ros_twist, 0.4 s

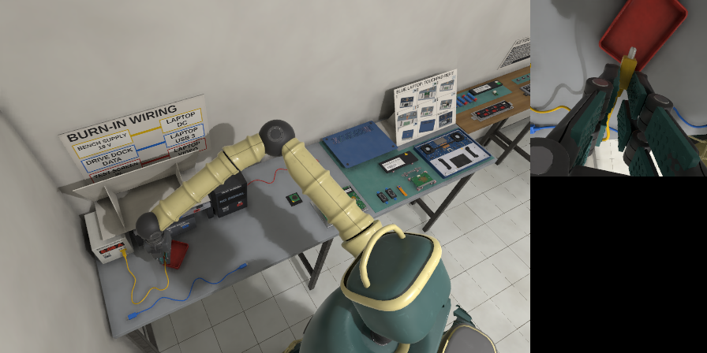R 760 41 128, 2 -2 -100, -77 -64 0, 11. Base. Camera 175 324 1325, 32 -53 -79, -83 -55 3

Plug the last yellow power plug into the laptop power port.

twist: {linear: {x: 0.175, y: 0.003, z: 0.023}, angular: {x: -0.05, y: -0.04, z: 0.73}}
gripper: {position: 0.000}
cmd_vel: {linear: {x: 0.000, y: 0.000}, angular: {z: 0.000}}
